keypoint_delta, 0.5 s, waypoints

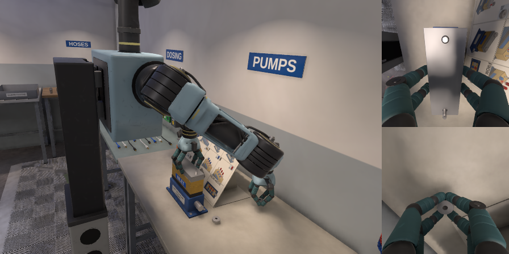R 309 568 795, 0 100 0, -100 0 1, 0, tips 19 -6 130, 19 7 131, -19 10 130, -19 -11 131. L 11 455 831, -1 100 1, 87 0 49, 49, tips 18 32 130, 19 -33 131, -19 -33 131, -19 32 131. Base. Camera 1410, 2 32 95, 100 -5 0

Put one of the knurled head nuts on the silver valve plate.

R490479496498500500498499498t500504498i500493497m500493497r500508496 L500500500487500493512500507t500492499i500514497m500514497r500486497 B500500500
